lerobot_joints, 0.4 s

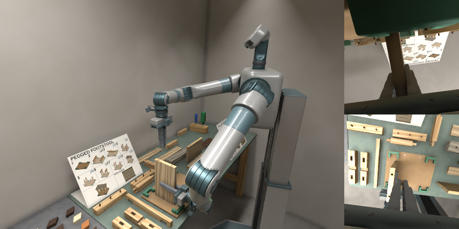R joints 77 -12 -82 77 76 -98 108, 515 217 331, -3 -1 -100, -35 -94 2, 6. L joints 39 48 -121 94 -82 -80 -38, 496 260 116, 94 -35 2, 35 94 0, 18. Torso joints 929. Base. Camera 192 1148 823, 27 -91 -31, -96 -28 1
{"right_j1.pos": 76.9, "right_j2.pos": -12.3, "right_j3.pos": -81.8, "right_j4.pos": 77.2, "right_j5.pos": 76.5, "right_j6.pos": -98.0, "right_j7.pos": 108.0, "right_grip.pos": 5, "left_j1.pos": 39.0, "left_j2.pos": 47.8, "left_j3.pos": -121.2, "left_j4.pos": 94.5, "left_j5.pos": -81.9, "left_j6.pos": -80.2, "left_j7.pos": -37.8, "left_grip.pos": 14, "t1.pos": 928.8, "forward.pos": 0.0, "left.pos": 0.0, "turn_left.pos": 0.0}

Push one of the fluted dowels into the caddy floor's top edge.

{"right_j1.pos": 76.0, "right_j2.pos": -16.9, "right_j3.pos": -84.5, "right_j4.pos": 69.0, "right_j5.pos": 74.1, "right_j6.pos": -93.9, "right_j7.pos": 104.7, "right_grip.pos": 0, "left_j1.pos": 39.0, "left_j2.pos": 47.9, "left_j3.pos": -121.2, "left_j4.pos": 94.7, "left_j5.pos": -81.4, "left_j6.pos": -79.8, "left_j7.pos": -38.2, "left_grip.pos": 0, "t1.pos": 929.3, "forward.pos": 0.0, "left.pos": 0.0, "turn_left.pos": 0.0}
